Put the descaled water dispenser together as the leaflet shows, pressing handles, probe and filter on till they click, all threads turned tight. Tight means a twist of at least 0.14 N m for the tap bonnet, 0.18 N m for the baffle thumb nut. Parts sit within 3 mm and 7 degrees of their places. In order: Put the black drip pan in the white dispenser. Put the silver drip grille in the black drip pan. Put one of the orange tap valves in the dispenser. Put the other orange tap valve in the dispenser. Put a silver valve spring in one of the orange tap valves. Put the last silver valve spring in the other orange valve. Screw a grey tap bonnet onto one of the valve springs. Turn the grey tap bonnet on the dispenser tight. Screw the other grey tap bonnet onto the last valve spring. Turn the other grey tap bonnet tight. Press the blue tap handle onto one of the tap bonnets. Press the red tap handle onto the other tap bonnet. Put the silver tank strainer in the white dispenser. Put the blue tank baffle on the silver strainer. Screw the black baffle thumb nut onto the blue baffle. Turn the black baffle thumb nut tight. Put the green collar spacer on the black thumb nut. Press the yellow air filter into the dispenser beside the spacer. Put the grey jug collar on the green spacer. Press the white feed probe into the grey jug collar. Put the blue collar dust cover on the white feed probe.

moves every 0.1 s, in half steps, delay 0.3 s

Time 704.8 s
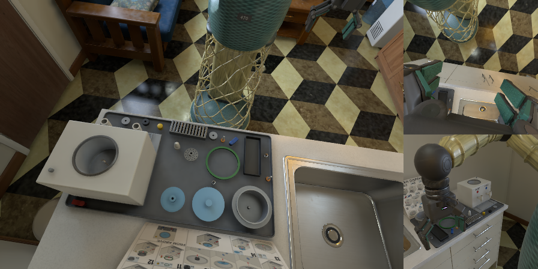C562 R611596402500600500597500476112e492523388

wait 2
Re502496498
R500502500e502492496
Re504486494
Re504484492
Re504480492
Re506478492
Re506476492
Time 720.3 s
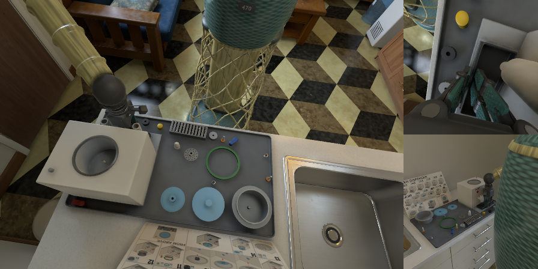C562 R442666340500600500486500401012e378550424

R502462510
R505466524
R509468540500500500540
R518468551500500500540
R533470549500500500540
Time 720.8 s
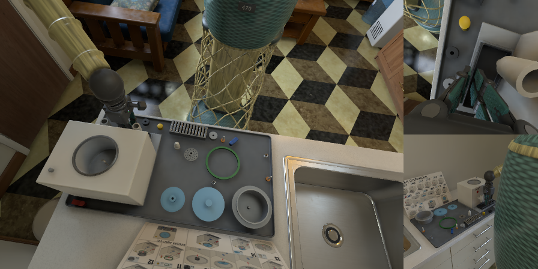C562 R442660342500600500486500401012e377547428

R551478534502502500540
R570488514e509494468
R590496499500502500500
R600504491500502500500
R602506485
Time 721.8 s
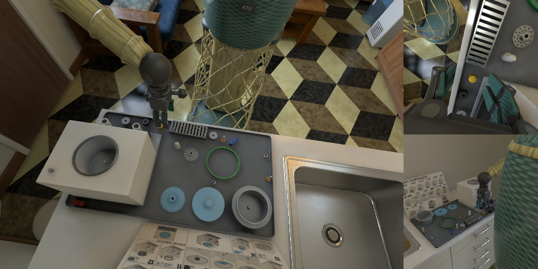C562 R480656348499600500484499401068e388543404

R554510486
R530506493
R512502498
hold
R500498500
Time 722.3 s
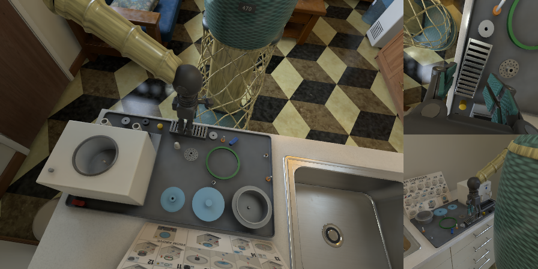C562 R498659344500600500483500402068e400545387

hold
hold
R500500500
hold
hold
R500500500
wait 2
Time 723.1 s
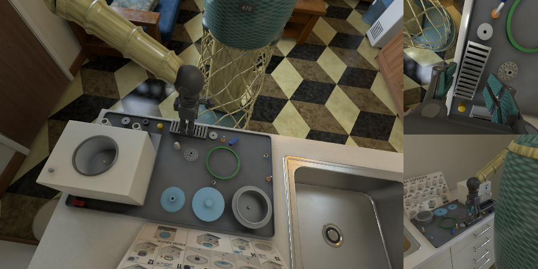C562 R498659344500600500483500401068e400545387

R500518502
R498534502
R498538500
R500530500
R500516502
R502504500
R502500500e496506502
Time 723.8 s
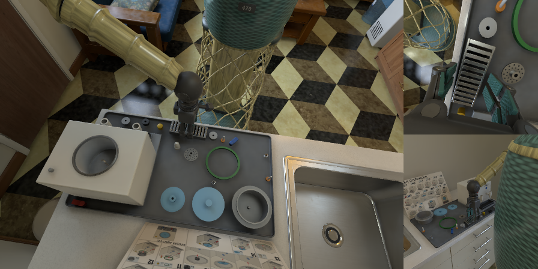C562 R498666344500600500483500401068e401549385

R500500500498502500460
R500500500500502500460
R500500500500500500460
R502500500500500500490
R502500502500500500490
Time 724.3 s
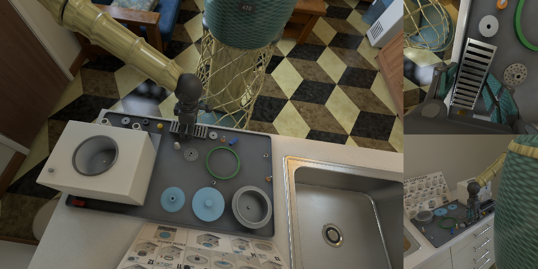C562 R498667344500600499482499402054e401550386

R500500502500500500490
hold
R500500500
hold
hold
hold
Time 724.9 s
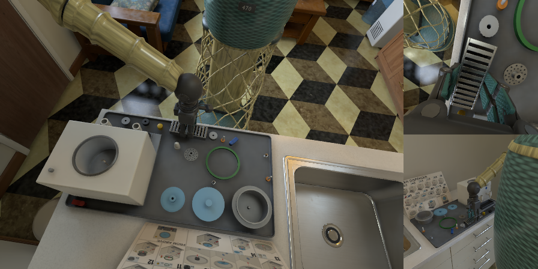C562 R498667344500600499482499402053e401550386

R498482502
R490464502
R470460507
R448466514500498500500
R425468518e446486580
R407468519500498500500e437490600
R399472521e441492606
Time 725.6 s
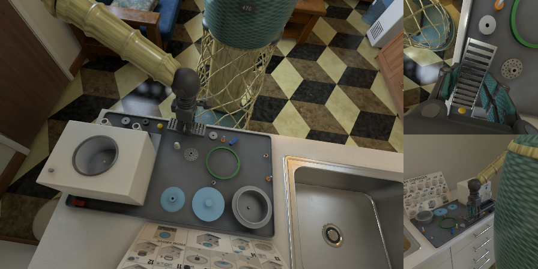C562 R493660345500600499482499402053e395545393

R397478521502498502500e445496606
R394484515502496502500
R394490509
R398498497500498502500
R407502483
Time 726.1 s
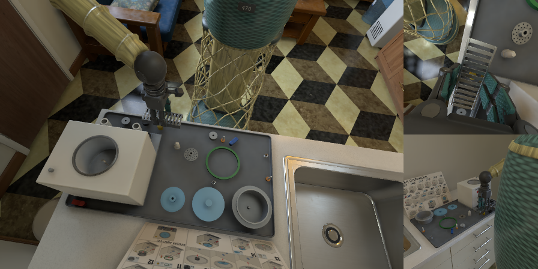C562 R467653350501600499484499401053e380544422

R431502474500498502500
R459502473
R483502482
hold
R502498500
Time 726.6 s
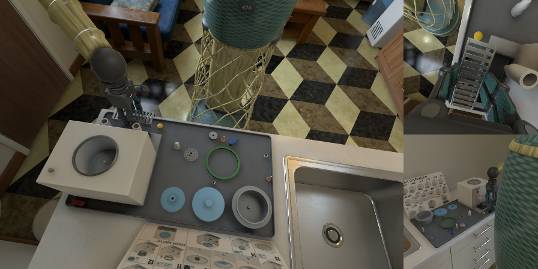C562 R444652348501600499486499401053e375545435

hold
hold
hold
hold
R504498500
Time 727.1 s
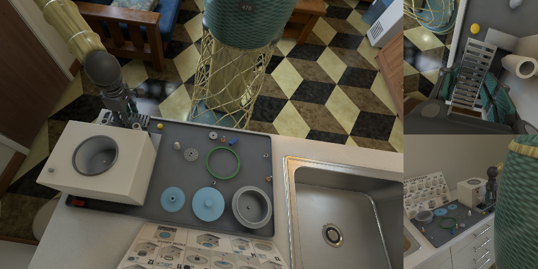C562 R441653346500600499487499401053e375545434

hold
R502500498
hold
hold
R500514490e502512490
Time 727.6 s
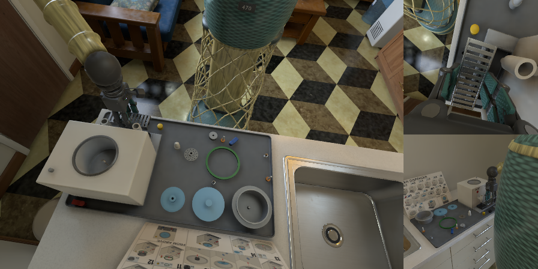C562 R442653346500600499487499401053e375545434

R497528478
R495524464
R493510454498498500500
R495500456488498500500
R497496464476500503500
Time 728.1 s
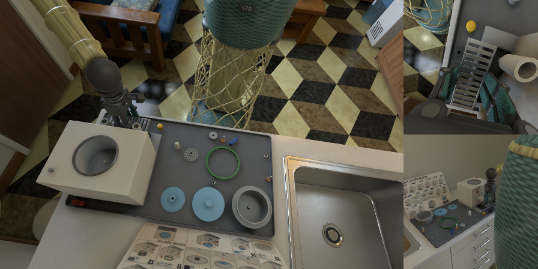C562 R441657341500600499487499401053e377547429

R497504480480502503500
R500516494490500502500
R500522498
R502522498498500500510
R502514500498500500506
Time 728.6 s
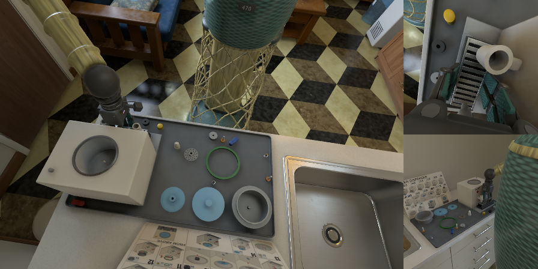C562 R440659333499599487487487402053e377548428

R500504502500500500500
hold
hold
hold
hold
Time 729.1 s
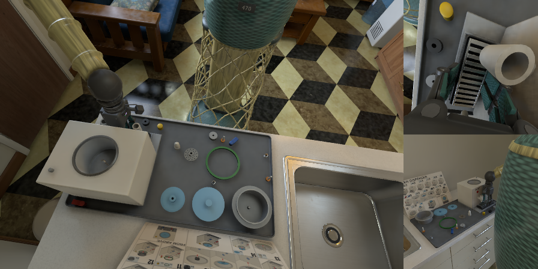C562 R440662333499599487487487402059e377549427

hold
hold
R502484504
R504468510
R507466526
R509472542500500500461
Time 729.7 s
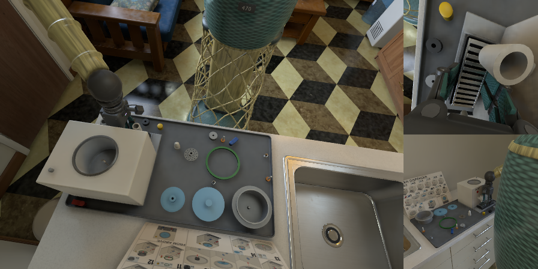C562 R440662333499599487487487402059e377548428

R514468554502500500500
R522460557504500500500e489498544
R537462547506500500500
R555470532506500500500
R574480514506500500500
